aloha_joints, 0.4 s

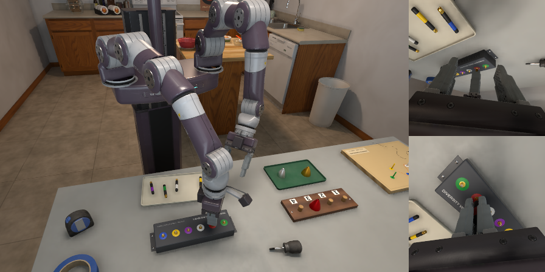R joints -14 76 13 44 0 46 146, 585 -57 64, 1 1 -100, 74 -67 0, 9. L joints -2 41 31 99 -64 -29 9, 476 77 123, 32 -45 -83, 85 53 4, 64. Torso joints 816. Camera 955 -296 672, -72 39 -57, 45 89 3
[-0.033, 0.724, 0.547, 1.721, -1.122, -0.513, 0.166, 0.68, -0.244, 1.322, 0.230, 0.764, 0.007, 0.809, 2.545, 0.10, 0.816]

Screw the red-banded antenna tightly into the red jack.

[-0.034, 0.724, 0.547, 1.720, -1.122, -0.512, 0.166, 0.68, -0.245, 1.316, 0.236, 0.771, 0.001, 0.799, 2.931, 0.00, 0.816]
